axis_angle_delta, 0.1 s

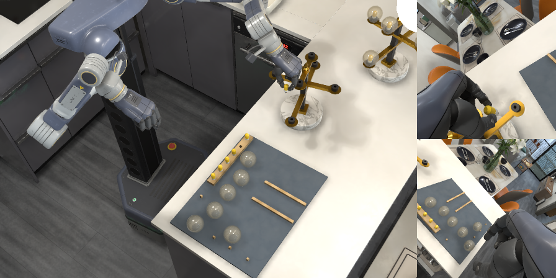R 343 -372 411, 0 0 -100, 99 15 0, 24, tips 15 20 125, 15 74 126, 6 44 75, -10 40 66, -21 40 59. L 610 39 286, 0 0 -100, -100 6 0, 4, tips 15 -33 124, 16 -59 125, 7 -45 63, -10 -43 56, -22 -42 51. Base. Camera 1045 -1074 1614, -34 49 -80, 87 48 -8

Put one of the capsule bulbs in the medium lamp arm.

right position: 0.0 0.0 0.0; thumb: 0.1 0.1 0.0; index: -0.1 0.0 0.0; middle: 0.0 0.0 0.0; ring: 0.0 -0.1 0.0; little: 0.0 0.0 0.0
left position: 3.0 3.2 2.9; rotation: 0.13 -0.70 0.70 0.3; gripper: 0.0; thumb: 0.2 -1.2 -0.4; index: 0.2 1.2 -0.4; middle: 0.0 0.0 0.0; ring: 0.0 0.1 0.0; little: 0.1 0.1 0.0
base: 0.0 0.0 0.0
